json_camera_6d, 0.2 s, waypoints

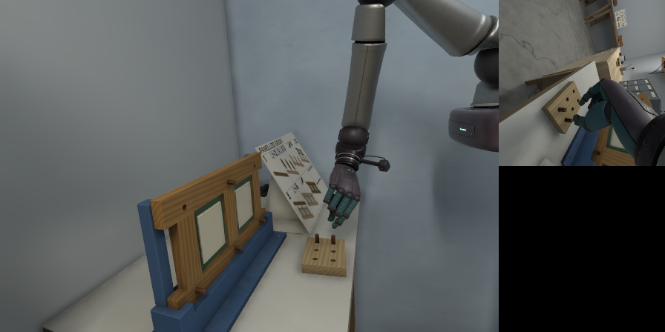R 212 135 672, -39 89 22, -6 21 -98, 11, tips 15 28 124, 15 66 126, 6 43 74, -10 40 66, -22 39 59. Base. Camera 377, -9 -97 -21
{"arm": {"position": [0.212, 0.135, 0.672], "rotation": [0.919, 0.393, 0.029, -0.060, 0.214, -0.975], "gripper": 0.011, "thumb": [0.015, 0.028, 0.124], "index": [0.015, 0.066, 0.126], "middle": [0.006, 0.043, 0.074], "ring": [-0.010, 0.040, 0.066], "little": [-0.022, 0.039, 0.059]}, "base": [0.000, 0.000, 0.000]}

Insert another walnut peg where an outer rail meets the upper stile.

{"arm": {"position": [0.212, 0.146, 0.675], "rotation": [0.923, 0.383, 0.027, -0.057, 0.205, -0.977], "gripper": 0.011, "thumb": [0.015, 0.028, 0.124], "index": [0.015, 0.066, 0.125], "middle": [0.006, 0.043, 0.074], "ring": [-0.010, 0.040, 0.066], "little": [-0.022, 0.039, 0.059]}, "base": [0.000, 0.000, 0.000]}
